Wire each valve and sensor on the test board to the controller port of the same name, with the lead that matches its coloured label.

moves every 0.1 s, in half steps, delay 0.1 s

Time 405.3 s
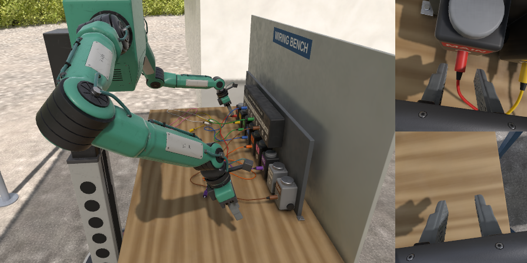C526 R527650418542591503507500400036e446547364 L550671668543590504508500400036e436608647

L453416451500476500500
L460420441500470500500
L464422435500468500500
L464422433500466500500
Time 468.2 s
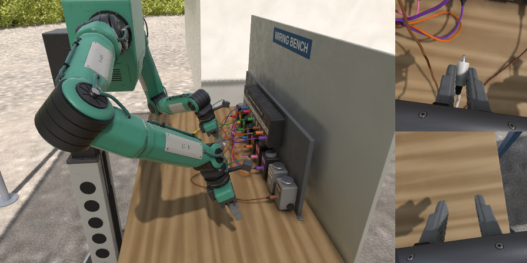C526 R527650418542591503507500400036e446547364 L523647514542591500500501400015e450626587

L562558438498494498500e546480441
L567560450498494498500e555476450
L573562459498494500500e563468454
L568556470498496500500e572462471
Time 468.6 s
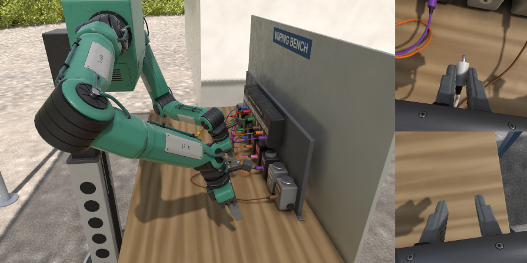C526 R527650418542591503507500400036e446547364 L537660499543590503505501400015e460622574

L565550482498498500500e575458483
L563544494498498500500e561462482
L558538500e552464477
L552532503e549464481
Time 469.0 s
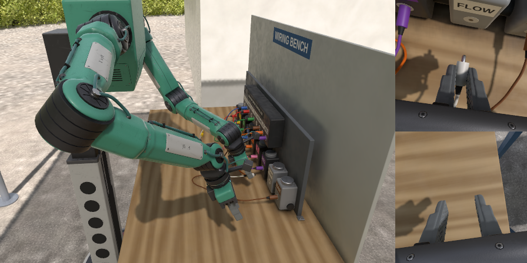C526 R527650418542591503507500400036e446547364 L551672494542590503507500400015e474614568

L546526505e539468481
L528516506
L508504505
hold
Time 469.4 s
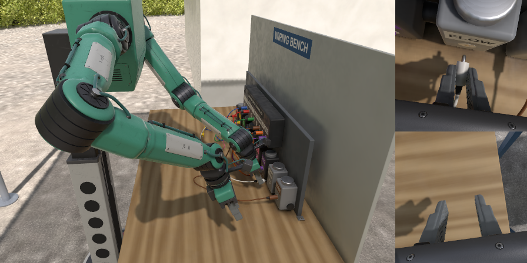C526 R527650418542591503507500400036e446547364 L561678494542591503507500400015e482608564

hold
hold
hold
L504500500
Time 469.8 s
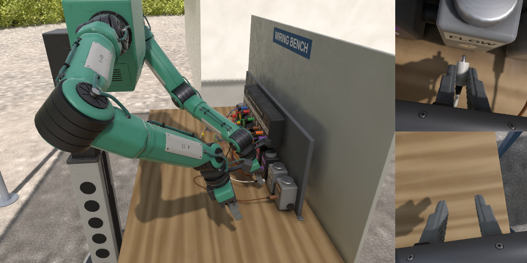C526 R526650418542591503507500400036e446547364 L561678494542591503507500400015e482608565

L510502499
L512500501500500498500
L514498503e518484493
L516498505e524478494
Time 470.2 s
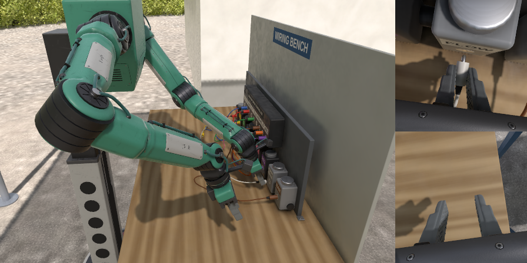C526 R527650418542591503507500400036e446547364 L563679494543590503507500400015e483607563

L518496505e523478489
L528494506e521478483
L536494506
L534492506
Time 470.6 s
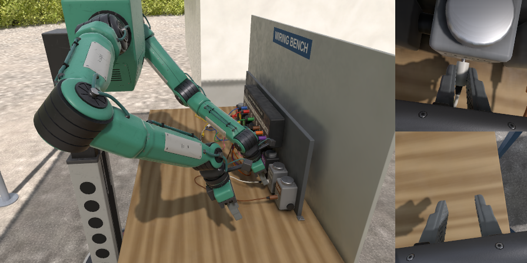C526 R526649418542591503507500400036e446547364 L566679494542591503507500400015e487603562

L530492506
L524494506
L516494505
L506496504
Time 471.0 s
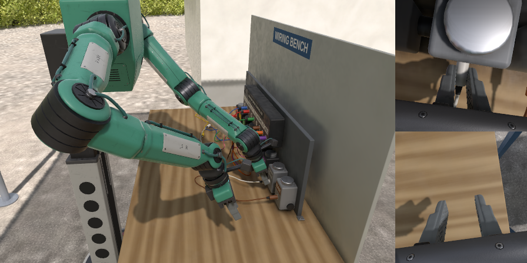C526 R526649417542591503507500400036e446547364 L566679494541591503507500400015e487602561

L498498504
L496498504
hold
hold
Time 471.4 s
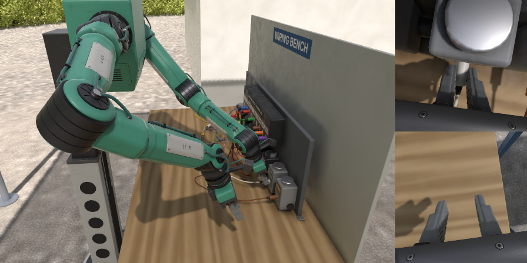C526 R527650418542591503507500400036e447547364 L566679494543590503507500400015e486604563

L498498504500498500521
hold
hold
hold
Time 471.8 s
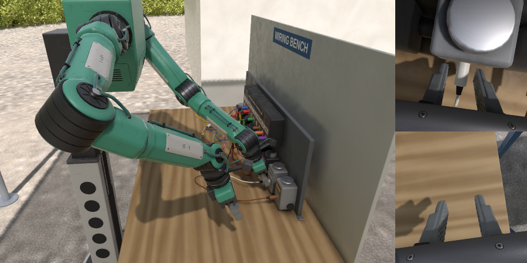C526 R527650418542591503507500400036e446547364 L566679494542591503508500400036e486604563

L488484499
L472462498
L458438499500500498488
L452418499e496512536
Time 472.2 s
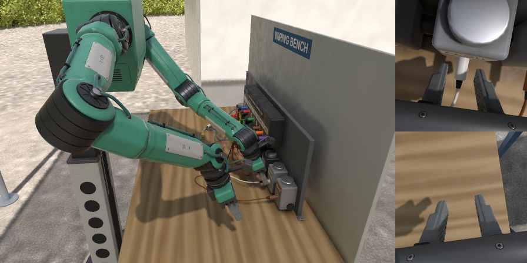C526 R527650417542591503507500400036e446547364 L564675494542590503508500400036e485605565

L456404499e506502528
L470396498
L482392499
L486390501
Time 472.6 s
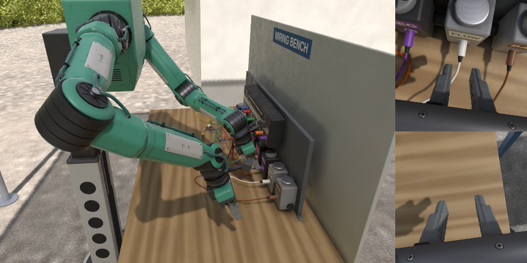C526 R526650418542591503507500400036e446547364 L555656493544590503508499400024e485607573

L483398517500496502500e521484511
L479410543500492500500
L475436573502488500500
L470468594500484500500
